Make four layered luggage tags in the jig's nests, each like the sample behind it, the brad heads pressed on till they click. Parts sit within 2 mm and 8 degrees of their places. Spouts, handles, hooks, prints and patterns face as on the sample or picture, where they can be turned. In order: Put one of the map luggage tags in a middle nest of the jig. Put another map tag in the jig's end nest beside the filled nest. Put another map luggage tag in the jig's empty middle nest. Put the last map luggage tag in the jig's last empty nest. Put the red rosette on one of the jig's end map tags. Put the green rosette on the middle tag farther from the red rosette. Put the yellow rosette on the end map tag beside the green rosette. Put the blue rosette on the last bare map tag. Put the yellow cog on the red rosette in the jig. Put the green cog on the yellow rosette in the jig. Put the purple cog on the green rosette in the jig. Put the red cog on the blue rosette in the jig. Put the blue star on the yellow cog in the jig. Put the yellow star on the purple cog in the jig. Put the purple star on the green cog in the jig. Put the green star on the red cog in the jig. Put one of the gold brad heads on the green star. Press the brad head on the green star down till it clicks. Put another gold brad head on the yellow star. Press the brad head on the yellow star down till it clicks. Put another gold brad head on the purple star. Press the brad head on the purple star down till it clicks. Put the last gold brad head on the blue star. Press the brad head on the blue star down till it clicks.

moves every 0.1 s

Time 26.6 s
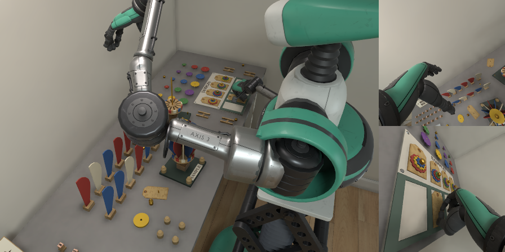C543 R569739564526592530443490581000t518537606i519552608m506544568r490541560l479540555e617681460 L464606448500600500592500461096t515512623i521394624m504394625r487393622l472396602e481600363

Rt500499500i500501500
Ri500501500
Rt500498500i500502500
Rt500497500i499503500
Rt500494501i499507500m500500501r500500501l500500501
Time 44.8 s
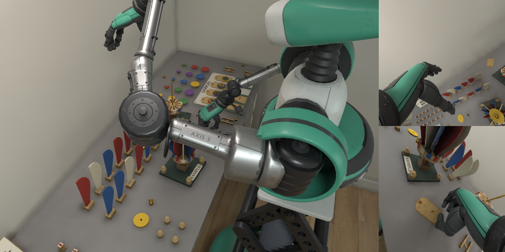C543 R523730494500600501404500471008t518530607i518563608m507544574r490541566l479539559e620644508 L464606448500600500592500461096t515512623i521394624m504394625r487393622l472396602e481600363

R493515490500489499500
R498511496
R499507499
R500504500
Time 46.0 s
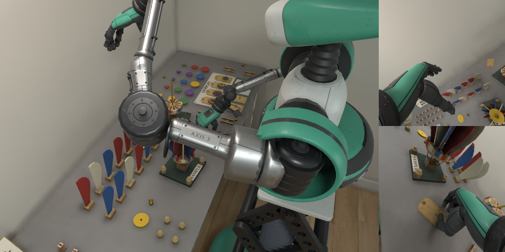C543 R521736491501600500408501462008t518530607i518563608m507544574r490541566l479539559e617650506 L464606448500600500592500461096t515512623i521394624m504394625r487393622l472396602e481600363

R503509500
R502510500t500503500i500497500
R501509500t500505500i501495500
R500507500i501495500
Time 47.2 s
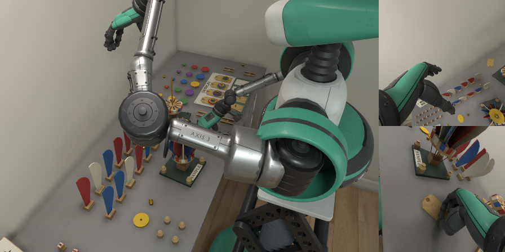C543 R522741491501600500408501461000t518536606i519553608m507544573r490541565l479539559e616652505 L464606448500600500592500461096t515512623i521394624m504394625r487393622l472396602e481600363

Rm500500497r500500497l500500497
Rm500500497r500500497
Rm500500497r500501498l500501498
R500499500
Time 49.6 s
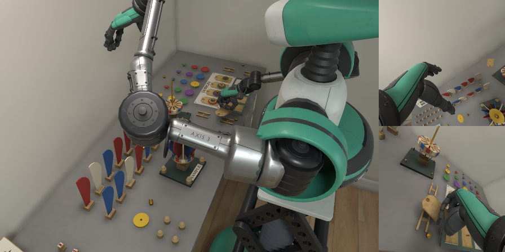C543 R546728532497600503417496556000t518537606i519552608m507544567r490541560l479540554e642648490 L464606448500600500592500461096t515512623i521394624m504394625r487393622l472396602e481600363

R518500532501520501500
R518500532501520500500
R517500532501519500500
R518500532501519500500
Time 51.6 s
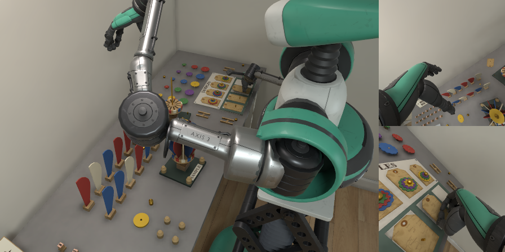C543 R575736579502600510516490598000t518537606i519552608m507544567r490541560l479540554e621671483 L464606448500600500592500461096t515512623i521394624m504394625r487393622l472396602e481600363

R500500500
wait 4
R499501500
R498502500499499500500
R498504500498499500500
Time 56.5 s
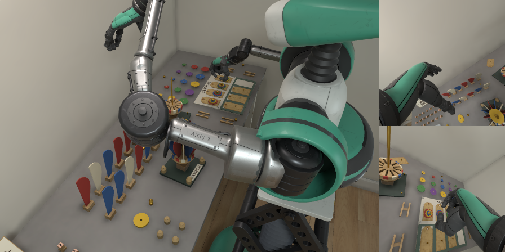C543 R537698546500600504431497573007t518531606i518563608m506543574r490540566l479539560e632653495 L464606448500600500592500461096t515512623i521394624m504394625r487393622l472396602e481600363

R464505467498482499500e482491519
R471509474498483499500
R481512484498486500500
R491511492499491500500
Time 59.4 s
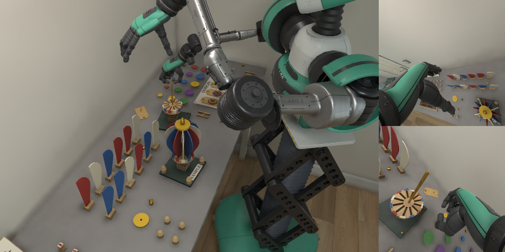C543 R482703544501600501400501500007t518531606i518563608m506543574r490540566l479539560e588650568 L475606441500600500599500511096t515512623i521394624m504394625r487393622l472396602e531600375

hold
hold
hold
hold
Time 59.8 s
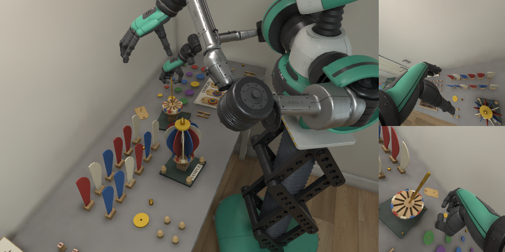C543 R483703544501600501400501500007t518531606i518563608m506543574r490540566l479539560e588650567 L475606441500600500599500511096t515512623i521394624m504394625r487393622l472396602e531600375

R497503503501496500500i500501500
R492508506503492500500
R485514510505487501500
R480520514506484501500
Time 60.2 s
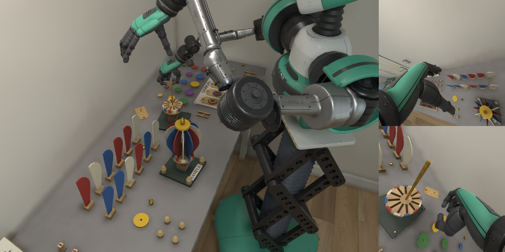C543 R479707547500600506401501487008t518531606i518564608m506544574r490540566l479539560e585649568 L475606441500600500599500511096t515512623i521394624m504394625r487393622l472396602e531600375

R475525517507482502500
R471527518506482502500
R468528516506482503500
R466526511506482504500
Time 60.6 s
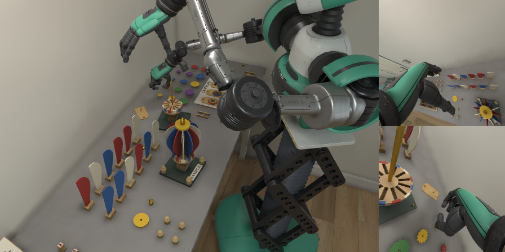C543 R467718554496599514407501462008t518531606i518564608m506544574r490540566l479539560e574651566 L475606441500600500599500511096t515512623i521394624m504394625r487393622l472396602e531600375

R464524502507482504500
R462520493507482504500
R464514480506481504500
R468509471505481505500
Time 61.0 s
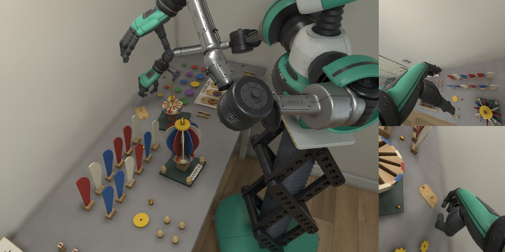C543 R452725551487597519420501440008t518531606i518564608m506544574r490540566l479539560e559657555 L474606441500600500599500511096t515512623i521394624m504394625r487393622l472396602e531600375

R473510468505482505500
R477514472505483505500
R486518481504485505500
R493517491503489504500
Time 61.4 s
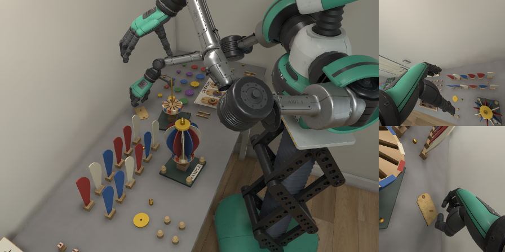C543 R444732541476595521436501423008t518531606i518564608m506544574r490540566l479539560e548660544 L474606441500600500599500511096t515512623i521394624m504394625r487393622l472396602e531600375

R498514498502494502500
R500508500
R501505500
hold
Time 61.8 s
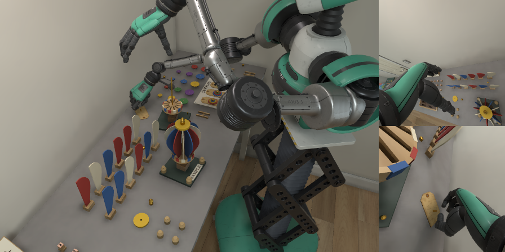C543 R443735541475594521439501421008t518531606i518564608m506544574r490540566l479539560e546660541 L475606441500600500599500511096t515512623i521394624m504394625r487393622l472396602e531600375

hold
hold
hold
R500500500
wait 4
R501503499
R502506499500500501500
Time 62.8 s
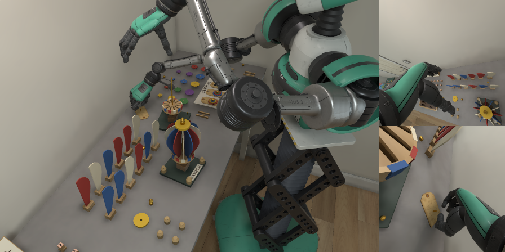C543 R443735541474594521439501421008t518531606i518564608m506544574r490540566l479539560e545660540 L475606441500600500599500511096t515512623i521394624m504394625r487393622l472396602e531600375

R502509499
R501510499t500503500i500497500
R500508499t499505500i500495500
R500506500i500495500
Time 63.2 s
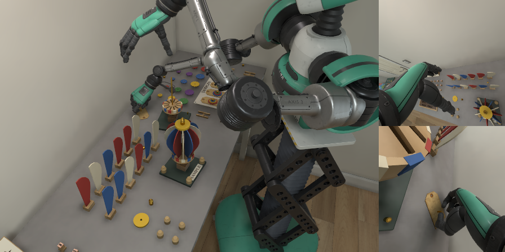C543 R444739540474594521439500421004t518533606i518561608m506544574r490540566l479539560e545661538 L475606441500600500599500511096t515512623i521394624m504394625r487393622l472396602e531600375

R500503500i501495500
R500502500t500501500i500495500
Rt500501500i500495500
Rt500502500i500495500
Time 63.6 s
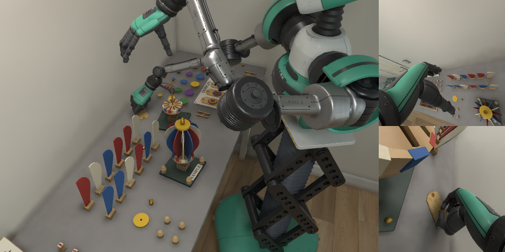C543 R443740540474594521439500421000t517536607i519556609m506543574r490540566l479539560e544661537 L475606441500600500599500511096t515512623i521394624m504394625r487393622l472396602e531600375

Rt501503500i501495499
Rt500503500
Rt500500499
Rt500501498i500498498m500500498r500500498l500500498
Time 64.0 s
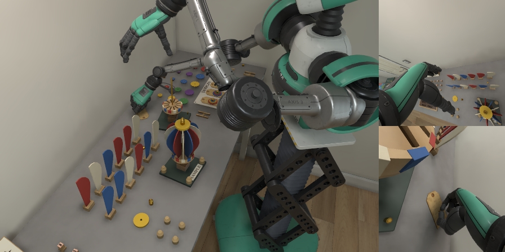C543 R443740540474594521439500421000t517537607i519553609m506543574r490540566l479539560e544661537 L475606441500600500599500511096t515512623i521394624m504394625r487393622l472396602e531600375

Rt500503498i500496498m500500497r500500497
Rm500500497l501500497
Rt501503499m500500497r500500497
Rm500500497l500501498
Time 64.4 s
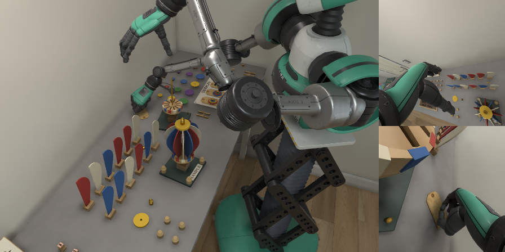C543 R443740540474594521439500421000t517537606i519552608m506544570r491540563l479539557e544661537 L475606441500600500599500511096t515512623i521394624m504394625r487393622l472396602e531600375

R500499501r499501498l500501498
R500497501
R500494501
R500494500
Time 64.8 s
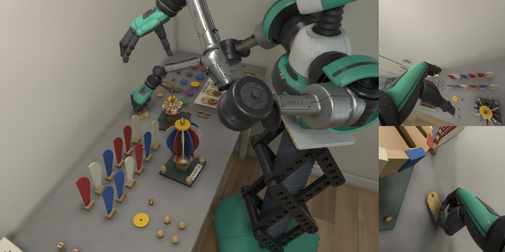C543 R443739541474594521439500421000t518537606i519552608m506544568r490541561l479540555e544661538 L474606441500600500599500511096t515512623i521394624m504394625r487393622l472396602e531600375

R500496499r500501499
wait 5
R500499500
hold
hold
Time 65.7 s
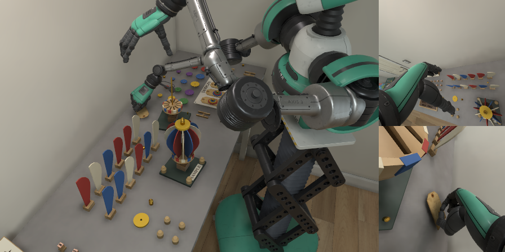C543 R443738541474594521439500421000t518537606i519552608m506544568r490542560l479540555e545661539 L475606441500600500599500511096t515512623i521394624m504394625r487393622l472396602e531600375

R500492500
R500484500
R500473500500499500500
R501468500
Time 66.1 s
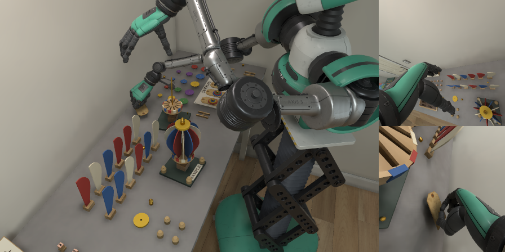C543 R443732540474594521439500421000t518537606i519552608m506544568r490542560l479540555e547661542 L474606441500600500599500511096t515512623i521394624m504394625r487393622l472396602e531600375

R501470500
R500478500
R500488500
hold
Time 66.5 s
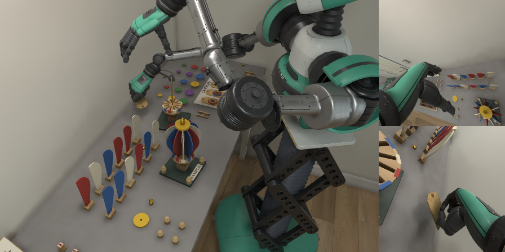C543 R443723541474594521439501421000t518537606i519552608m506544568r490542560l479540555e550659547 L475606441500600500599500511096t515512623i521394624m504394625r487393622l472396602e531600375

hold
hold
B499498499
B497493495
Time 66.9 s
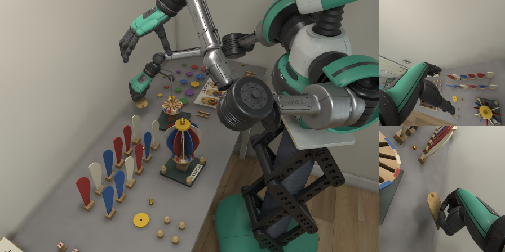C543 R444723541474594521439501421000t518537606i519552608m506544568r490542560l479540555e550659547 L475606441500600500599500511096t515512623i521394624m504394625r487393622l472396602e531600375

B494485489
B491477484
B487470479
B484464475
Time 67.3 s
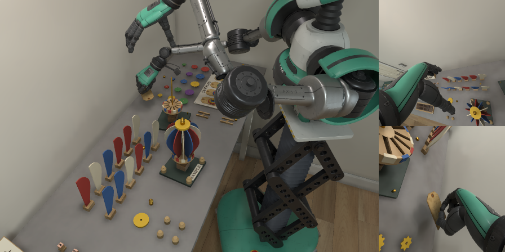C543 R451723559475594522435501424000t518537606i519552608m506544568r490542560l479540555e556659558 L477607457500600501600499506096t515512623i521394624m504394625r487393622l472396602e531600387

B482459471
B482456469
B481456468
B481457469
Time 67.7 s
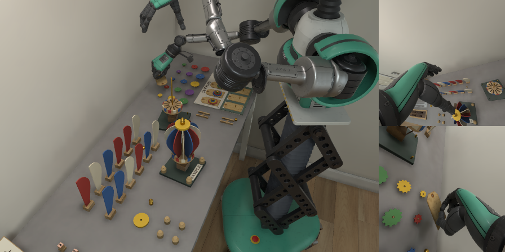C543 R465723586476594524430500429000t518537606i519552608m506544568r490542560l479540555e571659579 L483606483500600500600500498096t515512623i521394624m504394625r487393622l472396602e531600411

B482459471
B484462473
B486467476
B489473481
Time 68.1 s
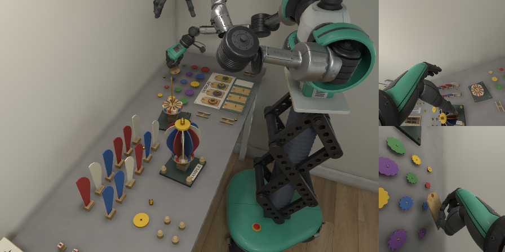C543 R483723615478594526424500435000t518537606i519552608m506544568r490542560l479540555e586659597 L493606511500600500600500490096t515512623i521394624m504394625r487393622l472396602e533600432

B492480486
B495489492
hold
hold
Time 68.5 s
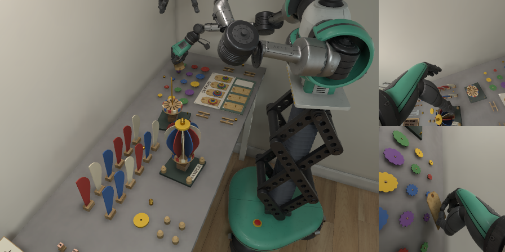C543 R487723621479594526423500437000t518537606i519552608m506544568r490542560l479540555e592659603 L495606517500600500599500488096t515512623i521394624m504394625r487393622l472396602e535600440

hold
hold
hold
hold
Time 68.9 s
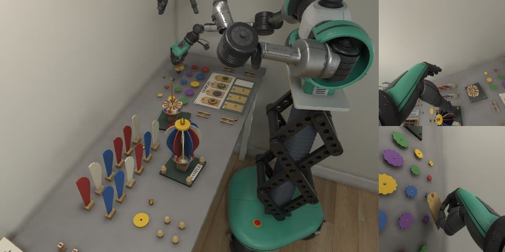C543 R487723620479594526423501437000t518537606i519552608m506544568r490542560l479540555e592659602 L494606516500600500599500488096t515512623i521394624m504394625r487393622l472396602e535600439

hold
hold
hold
R504500498500504500500
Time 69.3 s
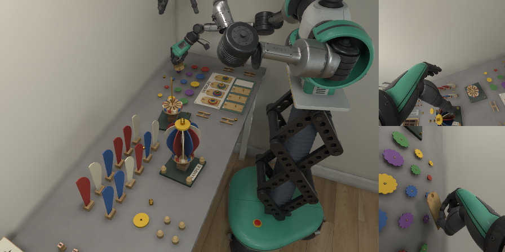C543 R487723621479594526422501437000t518537606i519552608m506544568r490542560l479540555e592659603 L495606516500600500599500488096t515512623i521394624m504394625r487393622l472396602e535600440

R508500498500509500500
R515501497500514500500
R520501494499517501500
R526501492499519501500
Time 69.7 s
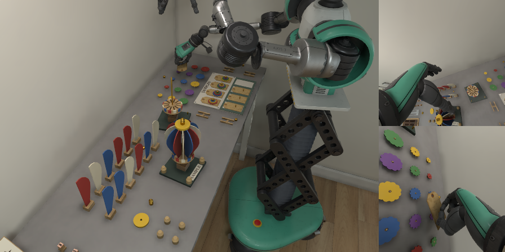C543 R494723619484594530411500454000t518537606i519552608m506544568r490542560l479540555e601660605 L495606517500600500599500488096t515512623i521394624m504394625r487393622l472396602e535600440

R530501490499520501500
R533502490499520500500
R534502491499520500500
R533501491500520500500
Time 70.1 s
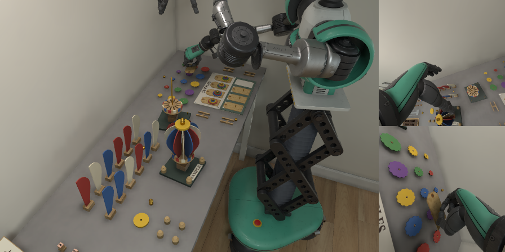C543 R505724616491594533403499477000t518537606i519552608m506544568r490542560l479540555e615662607 L495606516500600500599500488096t515512623i521394624m504394625r487393622l472396602e535600440

R533501491500520501500
R533502492500520501500
R534502492500520500500
R533502492500520500500
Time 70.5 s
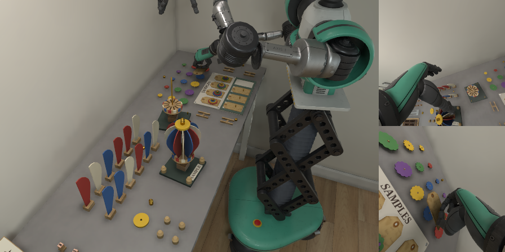C543 R519724612499594534400497505000t518537606i519552608m506544568r490542560l479540555e627667601 L495606516500600500599500488096t515512623i521394624m504394625r487393622l472396602e535600440

R533502492501520500500
R533502493501520500500
R534502493501520499500
R533502492500520499500
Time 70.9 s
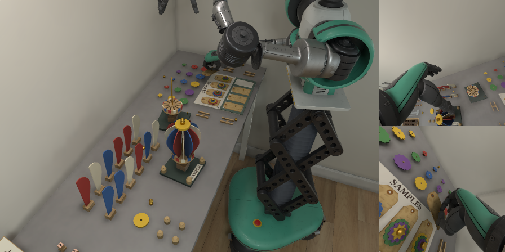C543 R535725609509594534407496535000t518537606i519552608m506544568r490542560l479540555e637672592 L495606516500600500599500488096t515512623i521394624m504394625r487393622l472396602e535600440

R533502492500520500500
R533502492501520500500
R533502492501520500500
R533502492501520499500e515504479
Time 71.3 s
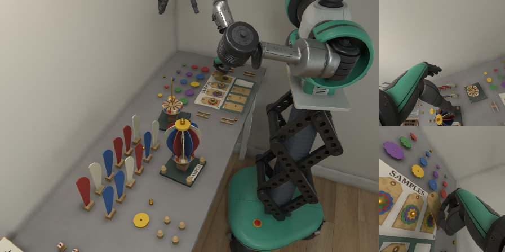C543 R549726605517593531420495560000t518537606i519552608m506544568r490542560l479540555e645675582 L495606516500600500599500488096t515512623i521394624m504394625r487393622l472396602e535600440

R533503492500520499500
R533503492501519499500
R533502492501519500500
R534502492501520500500
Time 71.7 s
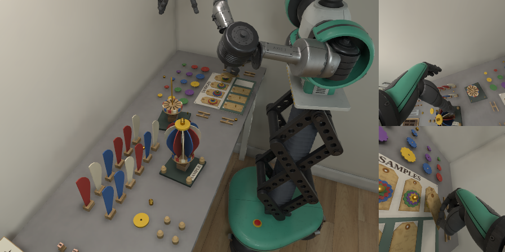C543 R563727602525593526439494579000t518537606i519552608m506544568r490542560l479540555e651676573 L495606516500600500599500488096t515512623i521394624m504394625r487393622l472396602e535600440

R534503493501520500500
R533505493501520499500e511500480
R531507493501520499500e509500482
R528510494500520499500e504500489
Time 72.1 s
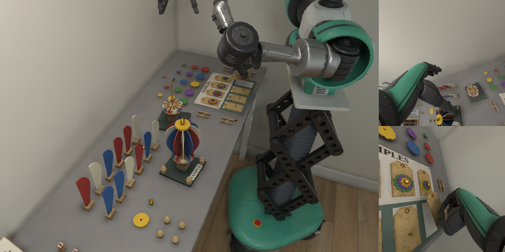C543 R576729598531593520464492593000t518537606i519552608m506544568r490542560l479540555e655676564 L495606516500600500599500488096t515512623i521394624m504394625r487393622l472396602e535600440

R523512495500519500500e500501497
R515512497501516500500e495502505
R508511499501512499500e492503508
R502509500500507499500e493502506
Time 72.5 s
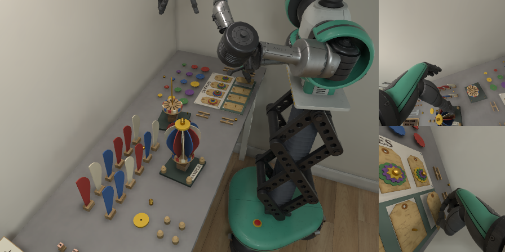C543 R582733597534593514482491598000t518537606i519552608m506544568r490542560l479540555e655676565 L495606516500600500599500488096t515512623i521394624m504394625r487393622l472396602e535600440

R501507500
R500505500
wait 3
R500500500
hold
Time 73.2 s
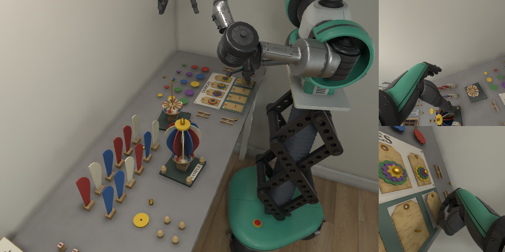C543 R582735597535593513485492598000t518537606i519552608m506544568r490542560l479540555e653676565 L495606516500600500599500488096t515512623i521394624m504394625r487393622l472396602e535600440

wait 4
R501500500
hold
hold
hold
R499501500501501501500
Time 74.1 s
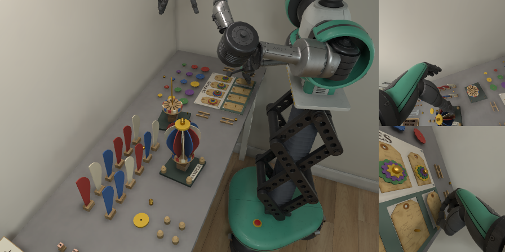C543 R582735597535593513485492598000t518537606i519552608m506544568r490542560l479540555e654676565 L495606516500600500599500488096t515512623i521394624m504394625r487393622l472396602e535600440

R498502501501503501500
R498504501
R499505500500502500500t500503498m500500499l500500499
R500505499
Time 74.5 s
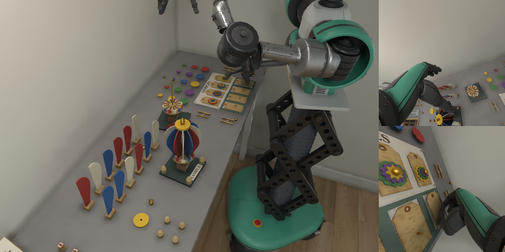C543 R581737597535593513488491599000t518537606i519552608m506544568r490542560l479540555e652677564 L495606516500600500599500488096t515512623i521394624m504394625r487393622l472396602e535600440

R500504500
R502502501501500499500
R503501501502500499500
R503501501502500498500
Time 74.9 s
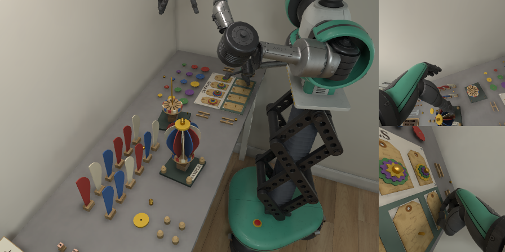C543 R582738597535593514488490599000t517537606i519552608m506544567r490542560l478540554e652677564 L495606516500600500599500488096t515512623i521394624m504394625r487393622l472396602e535600440

R502501501502500498500
R501501500
R500501500t500502499i501498499
R499500500t500501500i500499500
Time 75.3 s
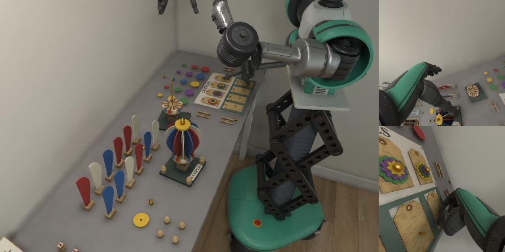C543 R582738597537591516488488599000t517537606i519552608m506544567r490542560l478540554e651678564 L495606516500600500599500488096t515512623i521394624m504394625r487393622l472396602e535600440

Rt500499500i500501500
hold
Rt500498500i500502500
Rt500497500i499503500
Rt500494500i499507500m500500501r500500501l500500501
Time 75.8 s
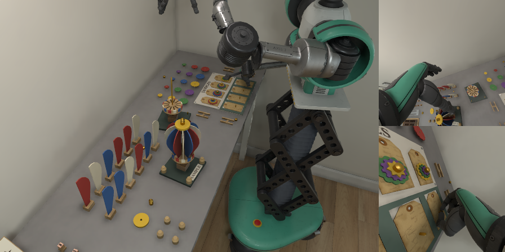C543 R582738597537592516488488599000t517534606i519554608m506544567r490542560l478540554e651678564 L495606516500600500599500488096t515512623i521394624m504394625r487393622l472396602e535600440

Rt500494501i499509500m500499503r500500502l500500502
Rt500498501m500499504r500500503
Rt500501500l500500502
Rm500501504r500500502
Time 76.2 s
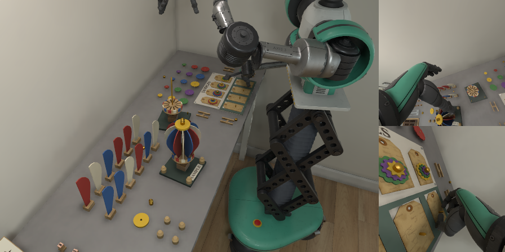C543 R582738597537592516488488599007t517531606i518563608m506543571r490542563l478540557e651678564 L495606516500600500599500488096t515512623i521394624m504394625r487393622l472396602e535600440

Rt500501500r500500502l500500502
R500499499
R500497499l501500501
R500494500r500499501l501500501
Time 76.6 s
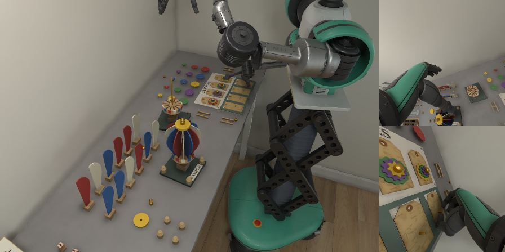C543 R582738597537592516488488599007t517531607i518563608m506543574r490542565l478540558e651678564 L495606516500600500599500488096t515512623i521394624m504394625r487393622l472396602e535600440

R500491500
R500486500499500502500t500494500i499505499r500499501l500499501
R500480501498500505500t499489500i498511499
R500471503496500510500t498486502i498515501
